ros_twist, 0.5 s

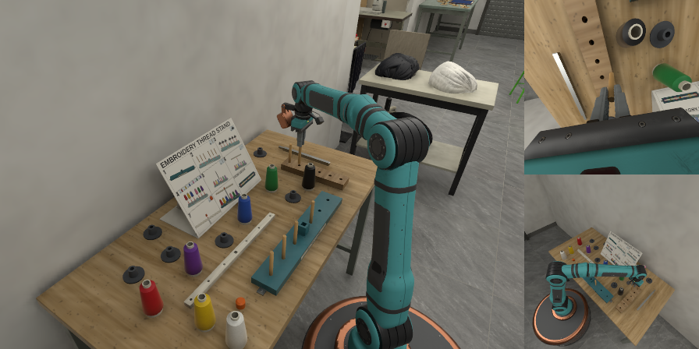R 551 -485 167, 0 0 -100, 10 99 0, 11. Base. Camera 127 733 883, 37 -74 -57, -89 -45 1

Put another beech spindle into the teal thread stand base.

twist: {linear: {x: -0.097, y: 0.196, z: 0.029}, angular: {x: 0.00, y: 0.00, z: 0.00}}
gripper: {position: 0.000}
cmd_vel: {linear: {x: 0.000, y: 0.000}, angular: {z: 0.000}}
